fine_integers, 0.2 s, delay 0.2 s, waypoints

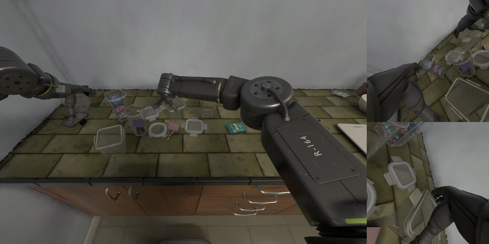R 664 60 77, 21 -31 -93, 85 52 2, 81, tips 13 -19 98, 18 99 99, 4 98 101, -10 92 100, -24 89 85. L 485 328 194, 0 0 -100, -100 0 0, 81, tips 13 31 89, 18 -110 90, 3 -110 91, -11 -111 88, -25 -103 72. Base. Head 0 45. Camera 135 2 485, 71 0 -71, 0 -100 0
66442,5952,7741,13631,24302,-2361,8060,1256,-1934,9846,1820,9864,9900,354,9775,10108,-1029,9211,10026,-2381,8901,8477,48480,32771,19420,22215,-22184,-19,8060,1263,3069,8932,1776,-10959,8987,320,-11038,9085,-1070,-11089,8757,-2548,-10329,7221,0,0,0,-31,7825

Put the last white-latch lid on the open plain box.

66318,5854,6941,13603,24323,-2529,8060,1235,-2059,9741,1796,10105,9723,357,9889,10001,-1065,9462,9825,-2381,9101,8277,48513,32706,19406,22231,-22188,-26,8060,1256,1968,9752,1772,-10309,9459,321,-10662,9360,-1066,-10806,9041,-2464,-10341,7204,7,-18,-8,-31,7825
